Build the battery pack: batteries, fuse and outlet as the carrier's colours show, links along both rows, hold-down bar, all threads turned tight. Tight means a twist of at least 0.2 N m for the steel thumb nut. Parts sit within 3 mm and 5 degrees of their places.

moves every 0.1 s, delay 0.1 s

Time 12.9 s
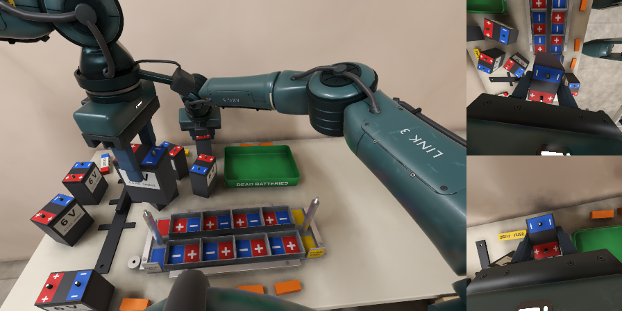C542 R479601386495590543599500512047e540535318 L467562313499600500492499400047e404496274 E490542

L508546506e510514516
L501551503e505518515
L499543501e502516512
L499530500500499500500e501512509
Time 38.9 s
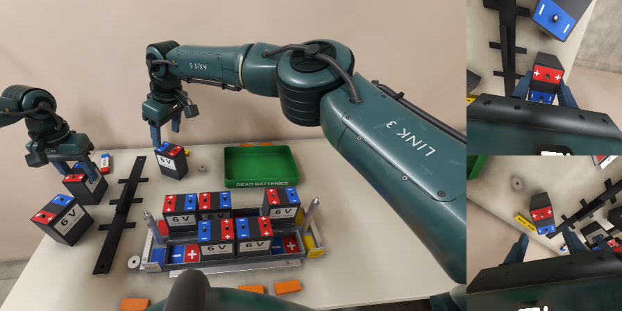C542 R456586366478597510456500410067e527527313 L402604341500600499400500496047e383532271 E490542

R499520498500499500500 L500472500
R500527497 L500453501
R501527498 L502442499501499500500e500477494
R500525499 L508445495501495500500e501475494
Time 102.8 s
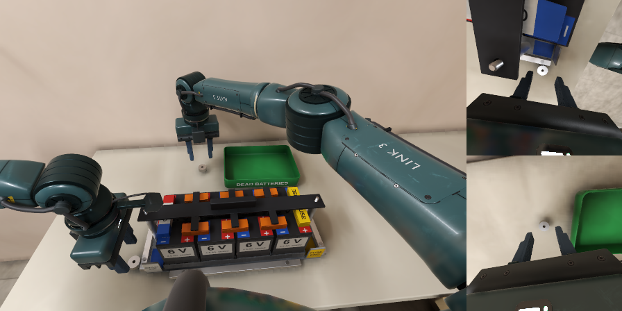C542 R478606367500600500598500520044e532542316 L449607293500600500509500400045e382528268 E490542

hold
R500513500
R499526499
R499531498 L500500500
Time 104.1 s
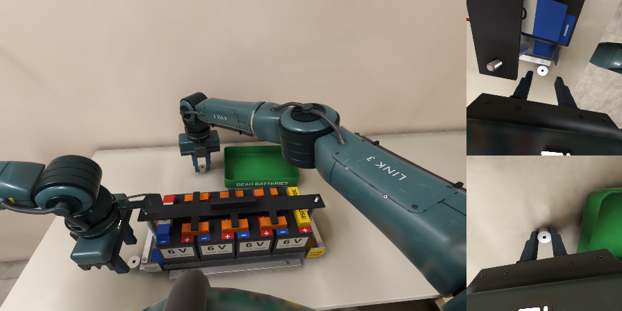C542 R478619367500600500598500520025e531549315 L449607293500600500509500400045e382528268 E490542

R510474493500498500500 L499525503
R520466486500497500500 L499528502
R529468478500495500500 L500524501500500500460
R538471471500493500500 L501516500501500500460
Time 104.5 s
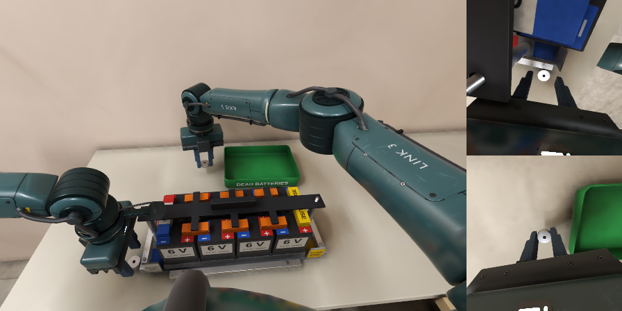C542 R482611363500600501597500523025e541542318 L448615294500600500509500400045e383532270 E490542

R545473466499492499500 L500508500501500500460
R550474462499492499500e564476494 L500502500500500500466
R552474460499492500500e564477488
R552474460499491500500
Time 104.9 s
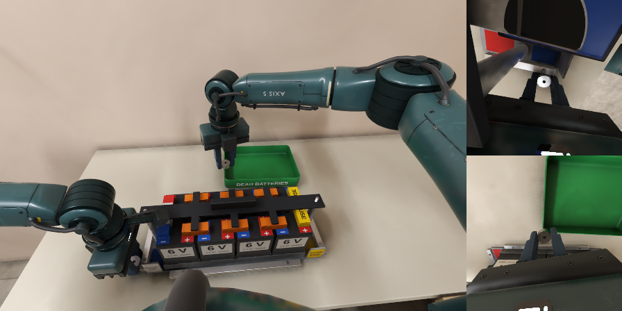C542 R500599350500600501594500533025e567532319 L448620294500600500509500400026e383535271 E490542

R553474460499491499500
R553474460499491499500
R553474460499491499500
R551475461499491499500
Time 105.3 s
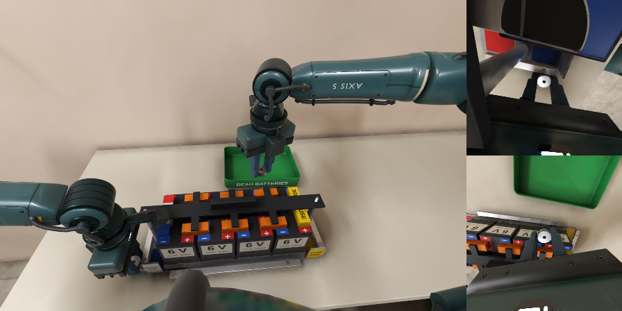C542 R521589333499600500590500545025e592526310 L448620294500600500509500400025e383535271 E490542

R549476463500492499500
R540481469500493499500e536498466
R529486478499495499500e526498473
R517492488499497499500
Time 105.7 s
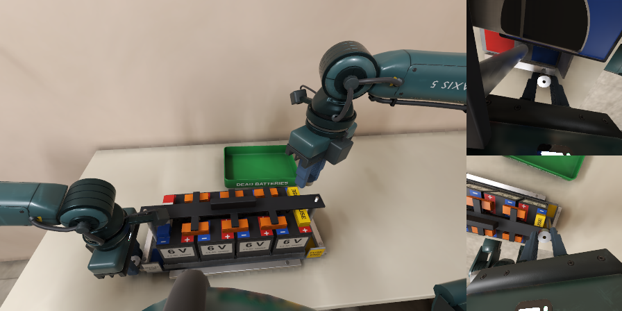C542 R540579318500600501584500555025e612525295 L448620294500600500509500400025e383535271 E490542

hold
R501499499
hold
R500500500
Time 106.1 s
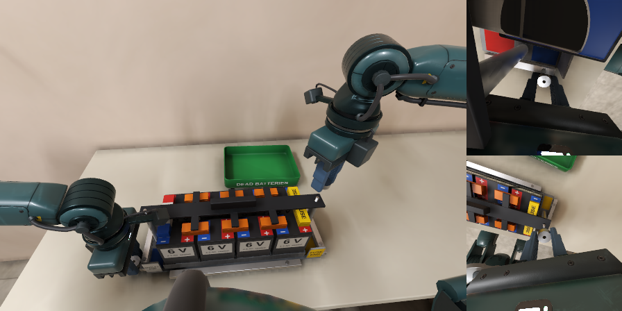C542 R544577314500600500582500557025e615524291 L448620294500600500509500400025e383535271 E490542

R500507500 L500491500
R500516500 L500478500
R500519499 L500462500e497478492
R500517499500500501500 L500449500e495471488
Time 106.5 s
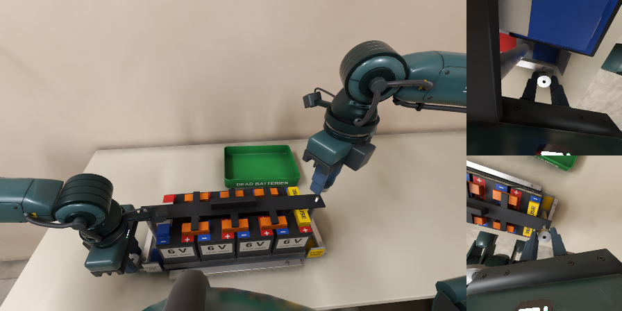C542 R544580314501600500582500557025e616525291 L448615294500600500509500400025e382533270 E490542

R500514500 L500441500500495501500e497470488
R500512500 L501437501500488501500e499471488
R500507500 L503448503500476500500e504475493
R500503500 L505465506500463500500e505480498
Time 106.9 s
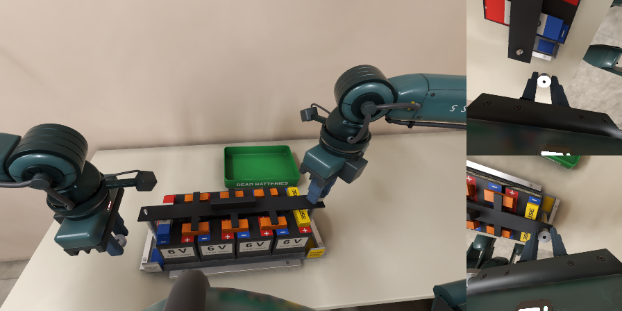C542 R544586314500600500582500557025e616528291 L449592294500600501516501401025e381521265 E490542

L507480508500454500500e508485504
L507490509500452500500e508489506
L507496508500452500500e507491506
L507497509500452500500e507491506
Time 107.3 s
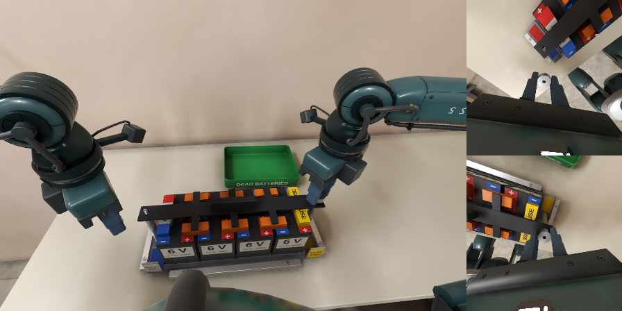C542 R544587314500600500582500557025e616528291 L451582297500600500569500428025e384514266 E490542

L507497508501452500500e509490506
L506497508501452500500e509490505
L506497508501452500500e508490504
L507497509500452499500e510490505
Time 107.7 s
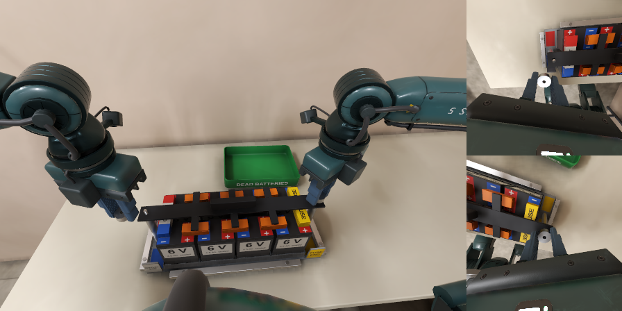C542 R544587314500600500582500557025e616528291 L454580300499600500599501488025e388510268 E490542

L507496508500452499500e510489504
L507496508500452500500
L506497508500454500500
L506497507500457500500
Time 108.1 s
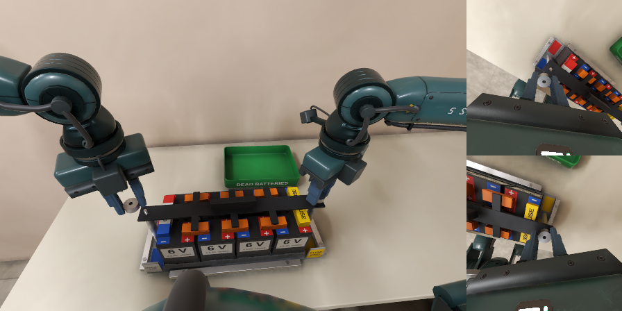C542 R545587314500600500582500557025e616528291 L457579304500600500584500554025e392506270 E490542

L505498505500465500500
L504498504501475500500
L501499503500486500500
L500499501500494500500
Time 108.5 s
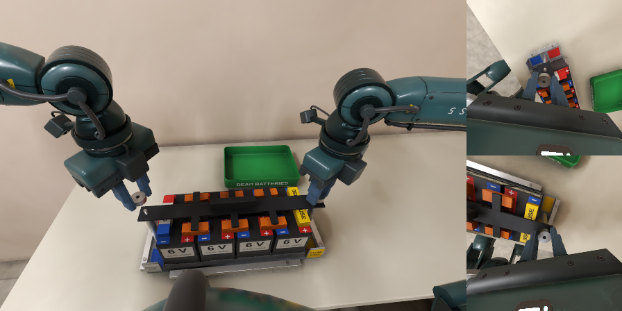C542 R544587314500600500582500557025e616528291 L459578306500600500547500588025e395503271 E490542

L500500500
hold
R500501500500501500500
R500501500500518500500 L499507501
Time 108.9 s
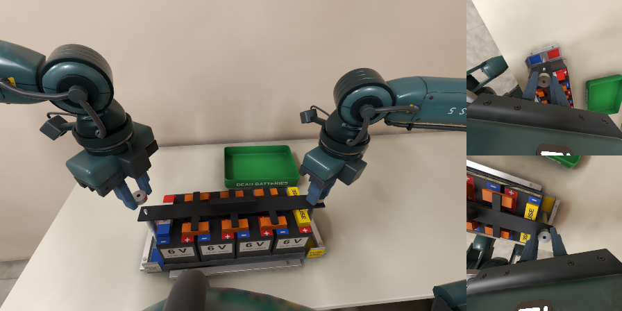C542 R545587314500600500582500557025e616528291 L459578306500600500542500591025e395503271 E490542

R500501501500541500500 L499516501
R500501500499557500500 L499519501e502505505
R500501500499562500500 L500517500
R499501500500563499500e499496501 L500513500
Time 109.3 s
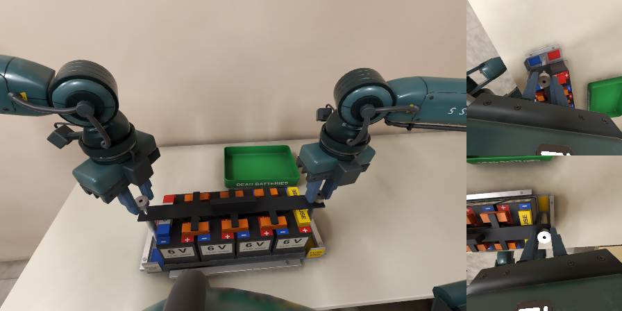C542 R545587314500600500599500512025e616528291 L458583306500600500543500590025e395504273 E490542

R499501500500562499500 L500511500
R499501500500563500500 L500508501
R498501500500563500500e500497500 L500504501
R498501501500563500500
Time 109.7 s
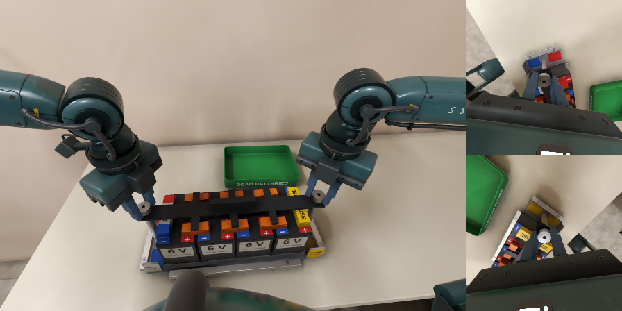C542 R545587314500600500573500431025e616528291 L458587307500600500543500590025e396506274 E490542

R498501501500563500500
R498501501500563500500e499496500
R498501501500563500500
R498501502500562500500
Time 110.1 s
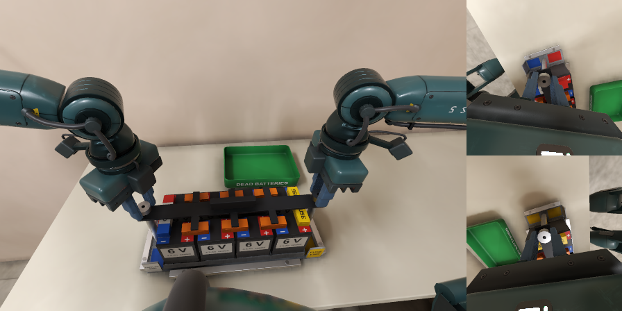C542 R545587314501600499491500400025e616526291 L458587307500600500543500590025e396506274 E490542

R498501502500563500500
R498501502501563500500e499497500
R498501503501562500500
R498501503501562500500
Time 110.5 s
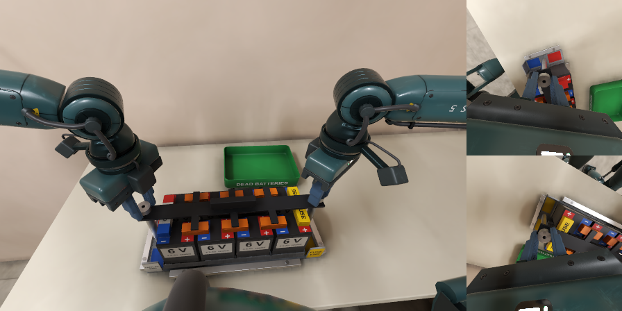C542 R545587314500600499418500443025e616526291 L458587307500600500543500590025e396506274 E490542

R499501503500563500500e499497500
R499501503500563499500
R499501503500563499500
R499501503501563499500e500496500
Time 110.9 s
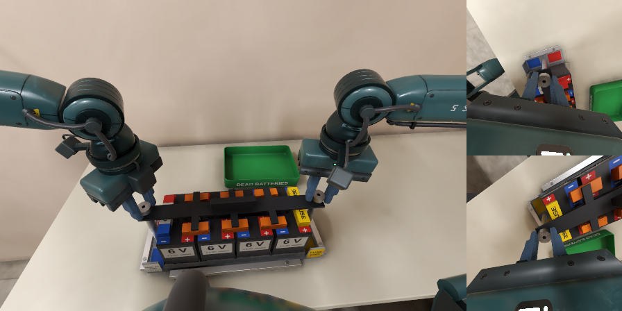C542 R545587314500600499401500517025e616525291 L458587307500600500543500590025e396506275 E490542

R500501503501563499500
R500501503500563499500
R500501502500562499500e500497500
R500501502500545499500
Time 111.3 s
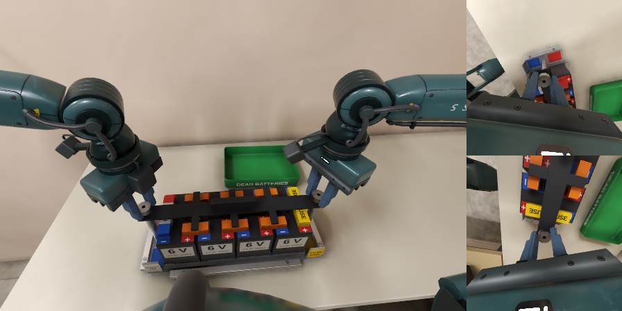C542 R544587314500600500461500592025e615524291 L458587307500600500543500590025e396506275 E490542

R500501502500521500500
hold
hold
R500500502500500500510 L500503501499524500500
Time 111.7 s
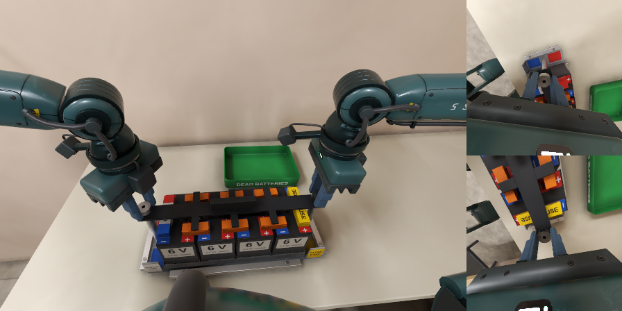C542 R544587314500600500500500600025e615523291 L458587307500600500543500590025e396506275 E490542

R500500502500496500508 L500503501499548500500
R500500501500476500500 L500503501499560500500
R500500500500455500500 L500502501500561499500e496509501
R500500500500443500500 L500502501500561499500
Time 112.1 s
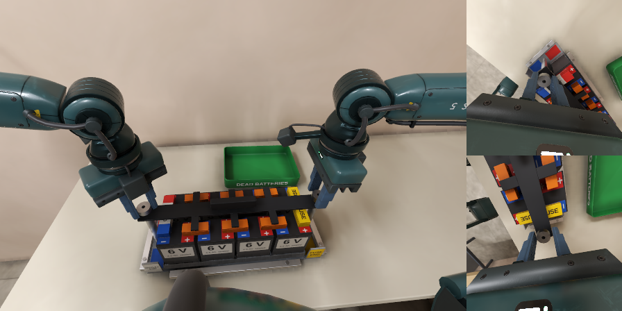C542 R544587314500600500488500599033e615523291 L458587307499600500583500556025e395509275 E490542

R500500501500441501500e499500500 L500502500500561500500
R500500501500441501500 L500502500500561500500
R500500500500442501500 L500502500499561500500
R500501500500442500500 L499502501499561500500e498508502
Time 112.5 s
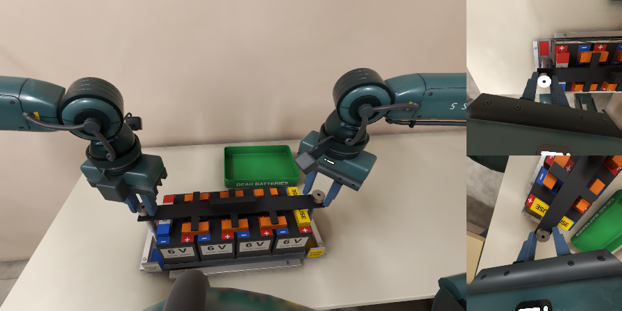C542 R544587314500600500418500558033e615524291 L459587307500600500596500473025e393513275 E490542

R500500500500441500500 L499502501500561500500
R500500500500441501500e499500500 L499502501500560500500
R500500500500441501500 L499502501500561500500
R500500500500441501500 L499502501500561500500
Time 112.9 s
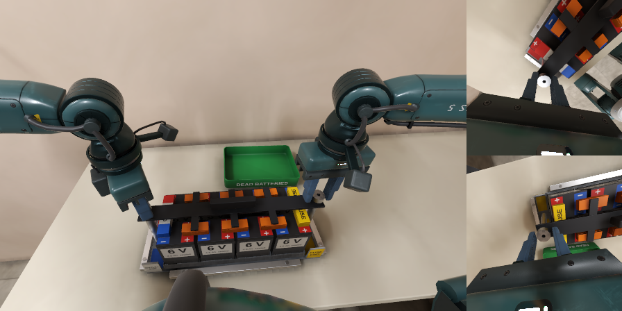C542 R544587314500600499401500488033e615525291 L459587307500600500552500414025e392516276 E490542

R500500500500440500500 L499502501500562500500e499507501
R500501501500441500500 L499502501500561500500
R500501501500441501500e499499500 L499502501500561500500
R500500501500441501500 L499502502500561500500
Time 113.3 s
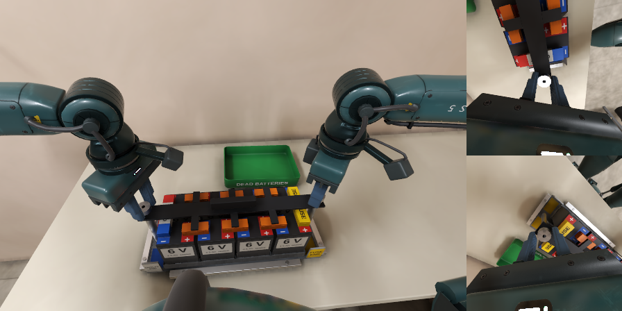C542 R544587314500600500452500412033e615526292 L459587306500600500458500409025e391519276 E490542

R500500500500441501500 L499501502500561500500e499506501
R500500500500441500500 L499501502500561501500
R500500501500442500500 L499501502500561501500
R500501500500441501500e500501500 L499501502500561500500e501505501
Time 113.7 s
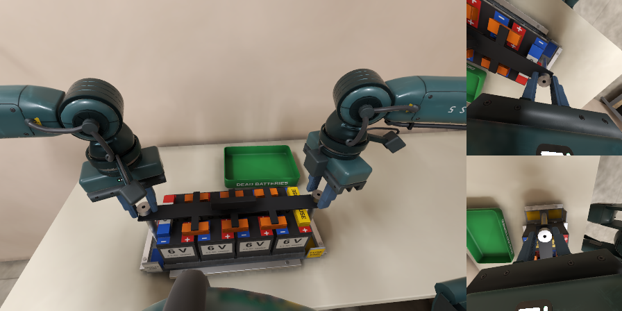C542 R545587314500600500534500406033e616527291 L459587306500600500404500473025e390522277 E490542

R500501500500441501500 L499501502500561500500
R500500500500441500500 L500501502500560500500
R500500501500440500500 L500501502500557500500
R500500501500441500500e500501500 L500501502500537500500e500502501
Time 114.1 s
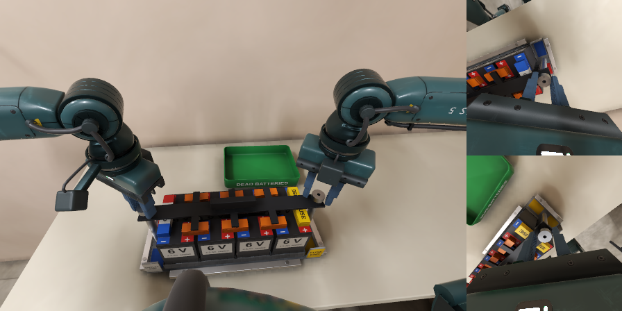C542 R544587314500600500593500463033e616528291 L458587306500600500417500556025e390524277 E490542

R500500501500441501500 L500501502500516500500
R500500500500441501500
R500501500500445500500e501501500
R500501501500464500500
